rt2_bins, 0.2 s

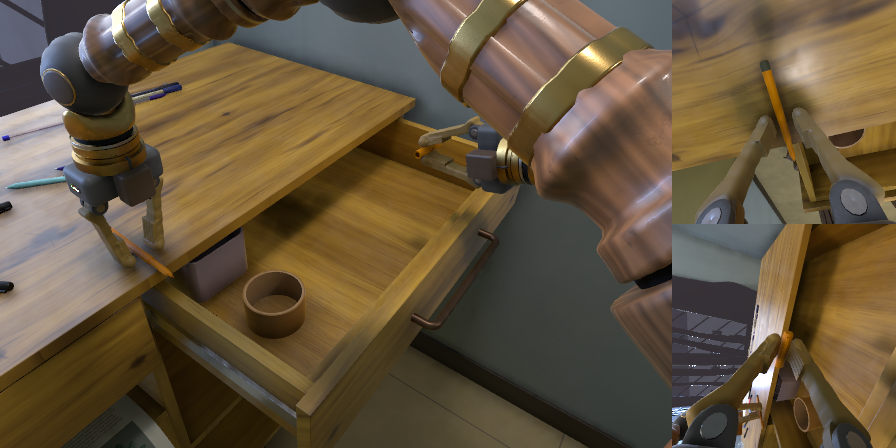R 548 217 193, 78 53 -33, -26 -19 -95, 10. L 447 611 143, 0 0 -100, 69 -73 0, 23. Camera -9 454 522, 77 -14 -62, -16 -99 3

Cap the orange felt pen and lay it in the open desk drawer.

0 128 128 128 128 128 128 255 128 128 128 128 128 128 254
